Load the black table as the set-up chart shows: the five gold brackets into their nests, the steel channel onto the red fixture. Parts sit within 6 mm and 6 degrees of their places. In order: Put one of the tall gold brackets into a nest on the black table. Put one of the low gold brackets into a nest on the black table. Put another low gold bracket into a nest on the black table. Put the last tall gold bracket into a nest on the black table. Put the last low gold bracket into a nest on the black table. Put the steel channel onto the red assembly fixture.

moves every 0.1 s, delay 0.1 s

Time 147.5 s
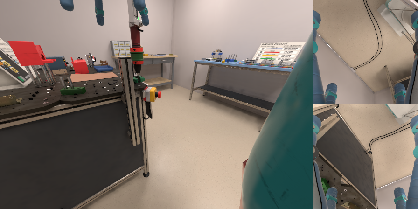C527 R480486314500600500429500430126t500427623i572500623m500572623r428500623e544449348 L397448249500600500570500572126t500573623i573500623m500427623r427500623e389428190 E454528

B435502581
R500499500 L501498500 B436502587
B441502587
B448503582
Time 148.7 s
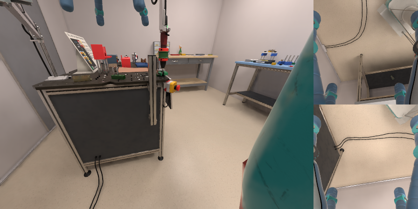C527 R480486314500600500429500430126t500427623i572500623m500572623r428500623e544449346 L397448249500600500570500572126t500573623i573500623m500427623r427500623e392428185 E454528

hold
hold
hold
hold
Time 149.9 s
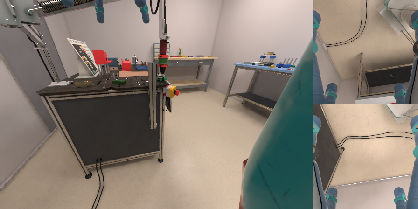C527 R480484314499600500429500429126t500427623i572500623m500572623r428500623e544451346 L397446249500600500570500572126t500573623i573500623m500427623r427500623e393428186 E454528

R500478500e500480499 L500479500e501480500
R501479499e500481499 L501479500e501480500
R501480499e500482500 L501480499e500481500
R501485499e501484501 L501485499e498483498
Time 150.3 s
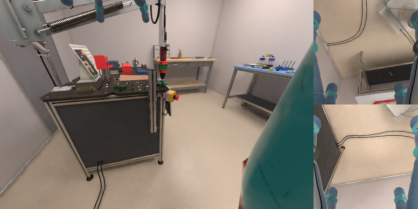C527 R480484314500600500429500430126t500427623i572500623m500572623r428500623e544451346 L397446249500600500570500572126t500573623i573500623m500427623r427500623e394428186 E454528

hold
R500498500
hold
hold
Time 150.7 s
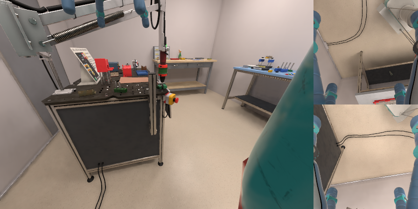C527 R480487314500600500429500430126t500427623i572500623m500572623r428500623e544451346 L397449249500600500570500572126t500573623i573500623m500427623r427500623e393428186 E454528

L501497499
B500500501
B498500506
B496500515
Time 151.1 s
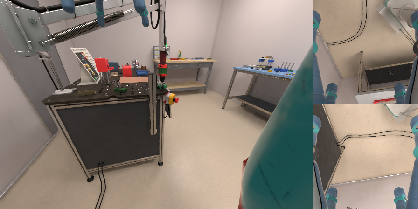C527 R480486314500600500429500429126t500427623i572500623m500572623r428500623e544451346 L397448249500600500570500572126t500573623i573500623m500427623r427500623e393428186 E454528

B493500527
R501498497 B490500538
B487501549
L500498498 B484502559
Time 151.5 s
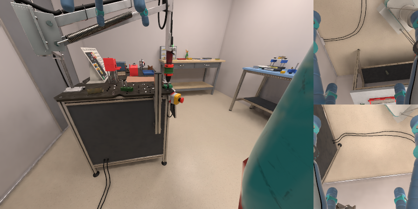C527 R480486314499600500429500429126t500427623i572500623m500572623r428500623e545451346 L397448249500600500570500572126t500573623i573500623m500427623r427500623e392428188 E454528

R500499500 L500499499 B482503570
B481504582
R500498499 L500498498 B480505592
R499498499 B478507600
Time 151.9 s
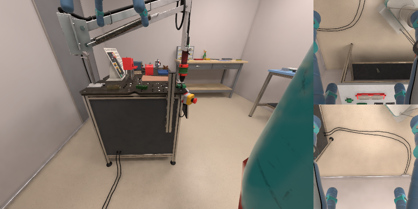C527 R480486314499600500429500430126t500427623i572500623m500572623r428500623e543451346 L397448249500600500570500572126t500573623i573500623m500427623r427500623e393428186 E454528

B477508606
B477510608
R500499500500499500500 B477512608
L500499500 B477514608
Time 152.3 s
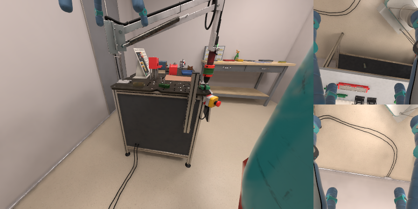C527 R480486314500600500429500429126t500427623i572500623m500572623r428500623e546451345 L396448249500600500570500572126t500573623i573500623m500427623r427500623e391428190 E454528

B478516605
B479519601
B480521595
B481523588
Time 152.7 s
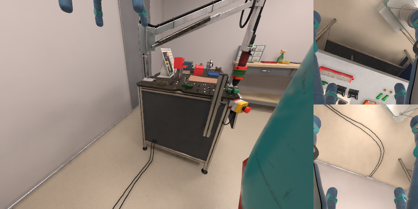C527 R480486314500600500430500429126t500427623i572500623m500572623r428500623e546451345 L396448249500600500570500572126t500573623i573500623m500427623r427500623e391428189 E454528

B483525581
B485527572
B487529561
L500499501 B489530549
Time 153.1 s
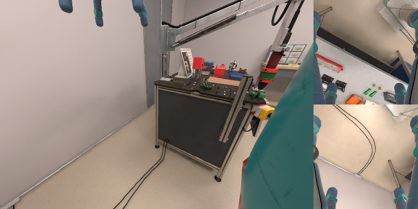C527 R480486314500600500430500429126t500427623i572500623m500572623r428500623e545451346 L396448249500600500570500572126t500573623i573500623m500427623r427500623e392428187 E454528

R501498500500501500500 B492532534
R501499500 L500498501
R501499500
L501499501
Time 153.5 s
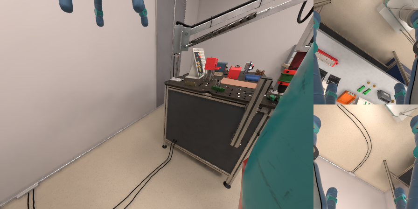C527 R480486314500600500429500430126t500427623i572500623m500572623r428500623e543451346 L396448249500600500570500572126t500573623i573500623m500427623r427500623e393428186 E454528

R503497499
hold
hold
hold
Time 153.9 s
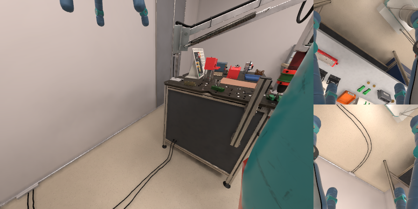C527 R480486314500600500429500429126t500427623i572500623m500572623r428500623e544451346 L396448249500600500570500572126t500573623i573500623m500427623r427500623e393428186 E454528

hold
hold
B500500500
B498500502
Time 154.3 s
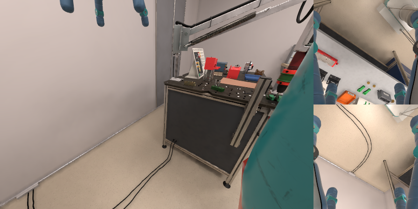C527 R480486314500600500429500430126t500427623i572500623m500572623r428500623e544451346 L396448249500600500570500572126t500573623i573500623m500427623r427500623e393428186 E454528

B493500509
B488500514
L504497495 B485500517
B482500521
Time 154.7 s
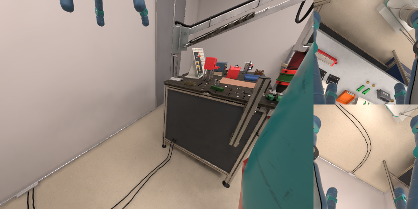C527 R480486314500600500429500430126t500427623i572500623m500572623r428500623e544451346 L396448249500600500570500572126t500573623i573500623m500427623r427500623e393428186 E454528

B479500526
L500499499 B475500531
R501499498 B472500536
B468500542
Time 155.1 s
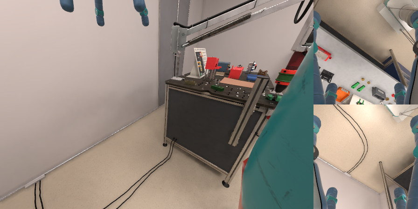C527 R480486314500600500429500430126t500427623i572500623m500572623r428500623e544451346 L396449249500600500570500572126t500573623i573500623m500427623r427500623e392428187 E454528

B465501547
B462501551
R500498499 B458501556
L501498498 B455501560
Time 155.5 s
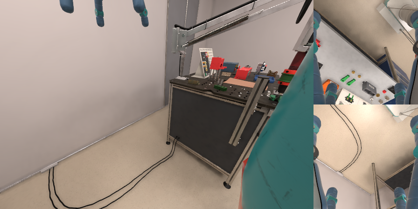C527 R480486314500600500429500430126t500427623i572500623m500572623r428500623e544451346 L396448249500600500570500572126t500573623i573500623m500427623r427500623e391428188 E454528

B452502563
B449502567
L501499499 B446502572
B444502575
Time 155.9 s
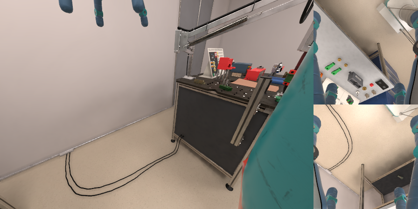C527 R480486314500600500429500430126t500427623i572500623m500572623r428500623e543451347 L396448249500600500570500572126t500573623i573500623m500427623r427500623e390428189 E454528

B441502578
B439502581
L501498499 B437503584
B435503586
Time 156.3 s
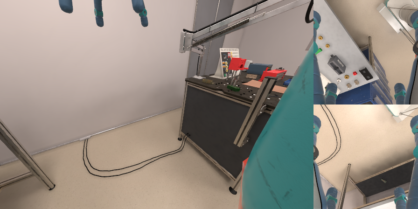C527 R480486314500600500429500430126t500427623i572500623m500572623r428500623e543451347 L396449249500600500570500572126t500573623i573500623m500427623r427500623e390428190 E454528

R500499499 B433503588
B432503589
B431503590
B430503592
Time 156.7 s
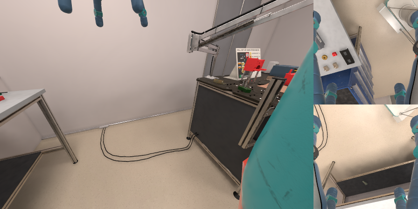C527 R479486314500600500429500430126t500427623i572500623m500572623r428500623e543451348 L396449248500600500570500572126t500573623i573500623m500427623r427500623e389428191 E454528

B428503594
B426503595
B425504595
B425504596
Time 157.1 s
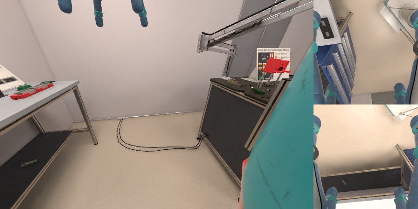C527 R479486314500600500429500430126t500427623i572500623m500572623r428500623e543451348 L396449248500600500570500572126t500573623i573500623m500427623r427500623e389428191 E454528

B424504597
B423504598
L501498499 B422505597
R501498500 B421506597
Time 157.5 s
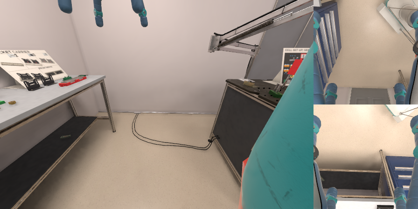C527 R479486314500600500429500430126t500427623i572500623m500572623r428500623e543451348 L396449248500600500570500572126t500573623i573500623m500427623r427500623e389428191 E454528

B421506596
B422507596
B422507597
B423507597
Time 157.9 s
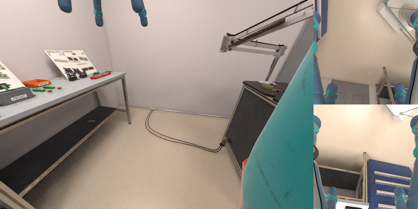C527 R479486314500600500429500430126t500427623i572500623m500572623r428500623e543451348 L396449248500600500570500572126t500573623i573500623m500427623r427500623e389428191 E454528

B423508595
B424509594
B425509593
B426510591
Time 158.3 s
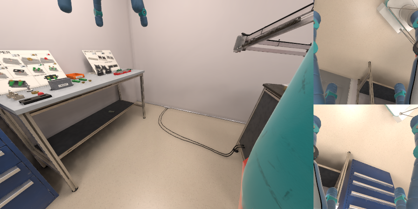C527 R479486314500600500429500430126t500427623i572500623m500572623r428500623e543451348 L396448248500600500570500572126t500573623i573500623m500427623r427500623e389428191 E454528

B428511589
B429511588
L500499501 B431512587
B433513585
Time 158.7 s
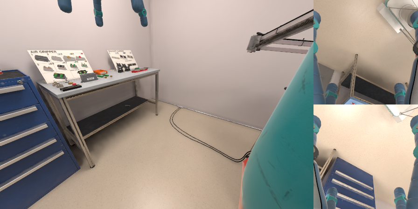C527 R479486314500600500429500430126t500427623i572500623m500572623r428500623e543451347 L396449248500600500570500572126t500573623i573500623m500427623r427500623e390428190 E454528

B436514583
B438514580
B441515578
B445516575
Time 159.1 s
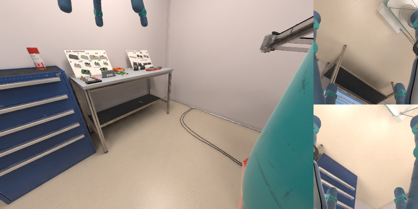C527 R479486314500600500429500429126t500427623i572500623m500572623r428500623e543451347 L396449248500600500570500572126t500573623i573500623m500427623r427500623e390428189 E454528

B449516572
B453517570
B457517568
R501499500 B461518565
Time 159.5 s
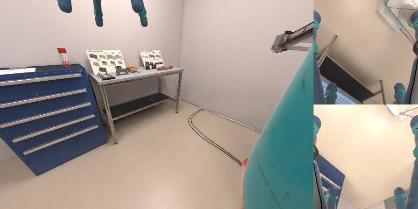C527 R479486314500600500429500430126t500427623i572500623m500572623r428500623e543451346 L396449248500600500570500572126t500573623i573500623m500427623r427500623e393428185 E454528

B464519561
L500499501 B468519558
B473520555
B477520552
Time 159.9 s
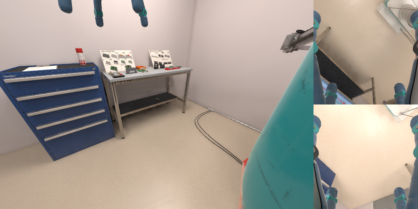C527 R480486314500600500429500430126t500427623i572500623m500572623r428500623e543451347 L396449248500600500570500572126t500573623i573500623m500427623r427500623e391428187 E454528

B481520549
B485521545
R501498500 L501498500 B489521542
B493522539
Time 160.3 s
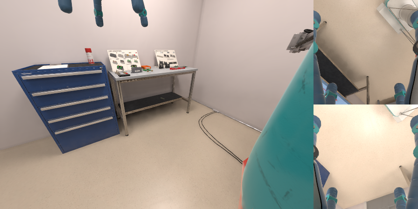C527 R479486314500600500429500429126t500427623i572500623m500572623r428500623e543451346 L396449249500600500570500572126t500573623i573500623m500427623r427500623e393428185 E454528

B497522534
hold
R500499500
L500499501
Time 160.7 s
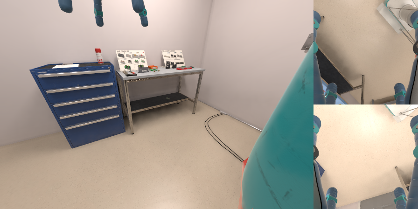C527 R480486314499600500429500429126t500427623i572500623m500572623r428500623e544451346 L396449249500600500570500572126t500573623i573500623m500427623r427500623e392428186 E454528

hold
hold
L501498499
R500499500
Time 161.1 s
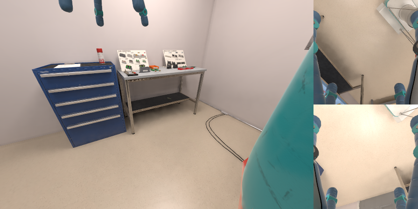C527 R480486314500600500429500430126t500427623i572500623m500572623r428500623e543451346 L396448249500600500570500572126t500573623i573500623m500427623r427500623e393428186 E454528

hold
hold
hold
R484499488500493500500t500504500i496500500m500496500r504500500e484489494 B500500500
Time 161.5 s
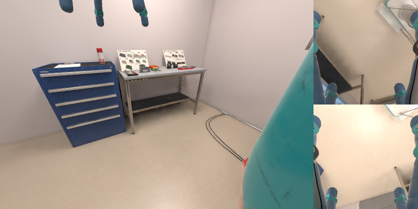C527 R480486314500600500429500429126t500427623i572500623m500572623r428500623e543451346 L396449249500600500570500572126t500573623i573500623m500427623r427500623e393428186 E454528

R467499478500485500500t500512500i488500500m500488500r512500500e468480487
R460497471500481500500e458484483
R460498474500482500500t500510499i490500499m500490499r510500499 L500499499
R461500478500483501500t500507499i490500499m500490499r510500499 L500500504
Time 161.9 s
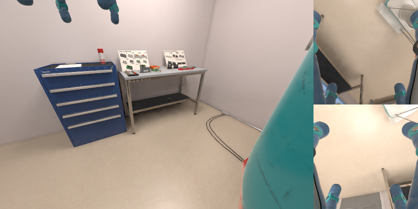C527 R469486307500600500443500418112t500437624i563500624m500563624r437500624e532445342 L396448249500600500570500572126t500573623i573500623m500427623r427500623e393428186 E454528

R465498478500484501500t500506500i489500500m500489500r511500500
R480497483500490501500t500505500i488500500m500488500r512500500
R493498492t500506500i487500500m500487500r513500500 L502498495
R499499499500499501500t500507500i488500500m500488500r512500500
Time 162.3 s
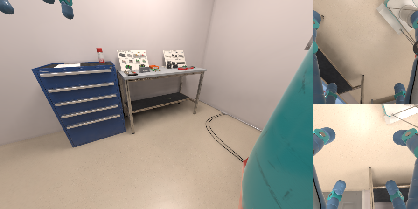C527 R454486298500600500462500408090t500446623i549500623m500549623r451500623e517445335 L396448249500600500570500572126t500573623i573500623m500427623r427500623e393428186 E454528

Rt500508500i488500500m500488500r512500500
R500499499500500500500t500508500i488500500m500488500r512500500
Rt500508500i488500500m500488500r512500500
R502498499t500511500i488500500m500488500r512500500 B498500499
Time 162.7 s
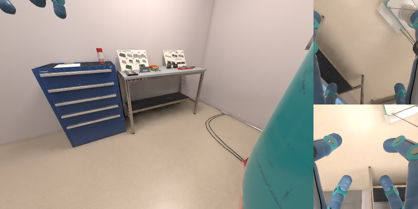C527 R454486298500600500462500407067t500455623i535500623m500535623r465500623e516445334 L396449249500600500570500572126t500573623i573500623m500427623r427500623e393428186 E454528

Rt500512500i488500500m500488500r512500500 B493500496
Rt500512500i489500500m500489500r511500500 B487500492
Rt500512500i495500500m500495500r505500500 L503497497 B482499490
Rt500512500i496500500m500496500r504500500 B477499488
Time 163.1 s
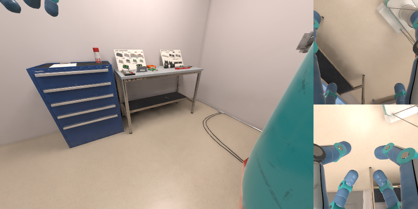C527 R454486298500600500462500407041t500469623i523500623m500523623r477500623e516445335 L396449249500600500570500572126t500573623i573500623m500427623r427500623e393428185 E454528

R501498499t500502499i494500498m500494498r506500498 B471499483
Rt500511495i479500490m500479490r521500490 B465498478
Rt500503500i498500500m500498500r502500500 B461498473
R502498498t500512496i488500494m500488494r512500494 B456498465
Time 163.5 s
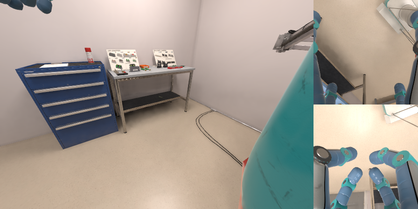C527 R454486298500600500462500407019t500479621i511500619m500511619r489500619e515445335 L396448249500600500570500572126t500573623i573500623m500427623r427500623e392428186 E454528

Rt500496503i510500505m500510505r490500505 B452497460
R502499500t500499502r492500503 L501499500 B448497456
Ri510500504m500510504r490500504 B443497448
Rt500500501 L502498499 B439498441
